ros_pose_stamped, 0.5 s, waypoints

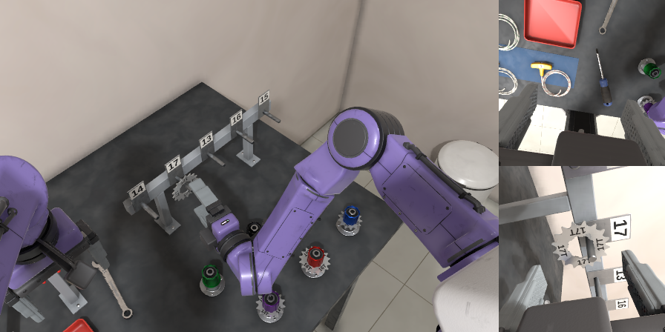R 614 -191 938, 98 -21 0, 0 0 100, 85. L 529 106 1129, 0 0 -100, 0 -100 0, 94. Camera 172 101 1686, 44 -45 -78, -72 -69 -1
right_pose: {position: {x: 0.6144, y: -0.1912, z: 0.9376}, orientation: {x: 0.549, y: 0.445, z: 0.445, w: 0.550}}
right_gripper: {position: 0.0850}
left_pose: {position: {x: 0.5289, y: 0.1062, z: 1.1291}, orientation: {x: -1.000, y: 0.000, z: 0.000, w: 0.000}}
left_gripper: {position: 0.0940}

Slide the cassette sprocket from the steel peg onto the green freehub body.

right_pose: {position: {x: 0.6624, y: -0.1911, z: 0.9379}, orientation: {x: 0.549, y: 0.446, z: 0.445, w: 0.549}}
left_pose: {position: {x: 0.5290, y: 0.1064, z: 1.1291}, orientation: {x: -1.000, y: 0.000, z: 0.000, w: 0.000}}
